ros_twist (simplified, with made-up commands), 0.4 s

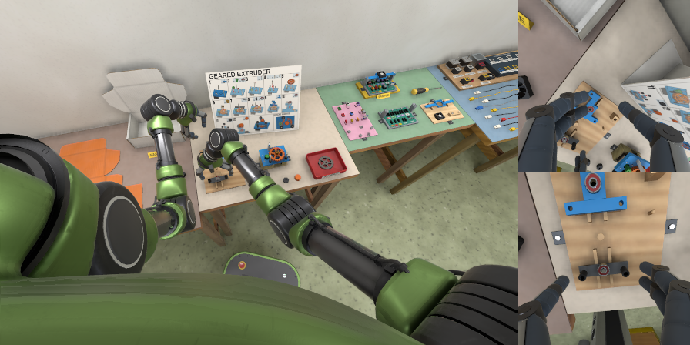R 439 275 60, 1 -2 -100, 45 -89 2, 99, tips 0 -59 146, 12 58 147, -12 58 147. L 592 390 133, 15 -8 -99, 87 -46 17, 42, tips 0 30 146, 12 -29 147, -12 -29 147. Base. Head 13 63. Camera 95 17 861, 44 10 -89, 22 -98 0

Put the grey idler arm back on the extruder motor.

right_twist: {linear: {x: -0.005, y: -0.002, z: -0.064}, angular: {x: 0.00, y: 0.00, z: 0.01}}
right_gripper: {position: 0.099}
right_thumb: {thumb_x: 0.000, thumb_y: 0.000, thumb_z: 0.000}
right_index: {index_x: 0.000, index_y: 0.000, index_z: 0.000}
right_middle: {middle_x: 0.000, middle_y: 0.000, middle_z: 0.000}
left_twist: {linear: {x: -0.002, y: -0.001, z: 0.000}, angular: {x: 0.00, y: 0.00, z: 0.00}}
left_gripper: {position: 0.042}
left_thumb: {thumb_x: 0.000, thumb_y: 0.000, thumb_z: 0.000}
left_index: {index_x: 0.000, index_y: 0.000, index_z: 0.000}
left_middle: {middle_x: 0.000, middle_y: 0.000, middle_z: 0.000}
cmd_vel: {linear: {x: 0.000, y: 0.000}, angular: {z: 0.000}}
head: {pan: 0.00, tilt: 0.00}
